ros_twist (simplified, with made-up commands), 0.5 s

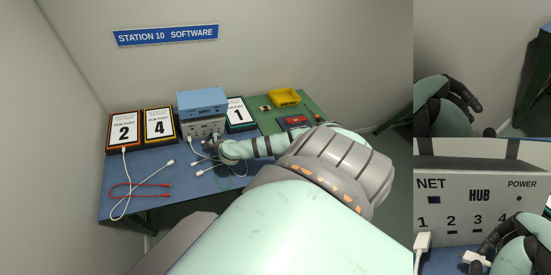R 378 -368 27, 56 32 -76, 49 -87 0, 3, tips 15 27 91, 15 47 93, 5 38 53. L 173 172 7, 19 -58 -80, -69 -66 31, 14, tips 14 -21 90, 14 -58 91, 5 -37 62. Base. Head -44 51. Camera 65 -54 658, 42 -43 -80, -69 -72 3

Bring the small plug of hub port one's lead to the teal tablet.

right_twist: {linear: {x: -0.076, y: -0.083, z: 0.021}, angular: {x: -0.03, y: 0.01, z: -0.69}}
right_gripper: {position: 0.000}
right_thumb: {thumb_x: 0.000, thumb_y: 0.000, thumb_z: 0.000}
right_index: {index_x: 0.000, index_y: 0.000, index_z: 0.000}
right_middle: {middle_x: 0.000, middle_y: 0.000, middle_z: 0.000}
left_twist: {linear: {x: 0.000, y: 0.000, z: 0.000}, angular: {x: 0.00, y: 0.00, z: 0.00}}
left_gripper: {position: 0.014}
left_thumb: {thumb_x: 0.000, thumb_y: 0.000, thumb_z: 0.000}
left_index: {index_x: 0.000, index_y: 0.000, index_z: 0.000}
left_middle: {middle_x: 0.000, middle_y: 0.000, middle_z: 0.000}
cmd_vel: {linear: {x: 0.000, y: 0.000}, angular: {z: 0.000}}
head: {pan: 0.00, tilt: 0.00}
